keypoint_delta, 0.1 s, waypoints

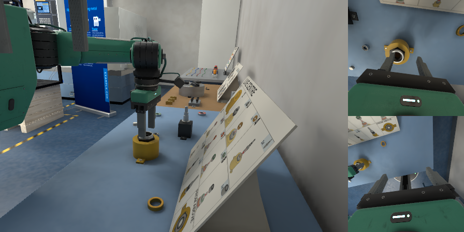R -154 3 279, 0 100 -1, -26 -1 -97, 110. L -71 241 600, 0 100 1, -27 1 -96, 62. Base. Camera 345, 1 32 95, 100 -4 0

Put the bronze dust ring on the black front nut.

R501501498500498502500500502 L504506470500500498502501498 B500499500
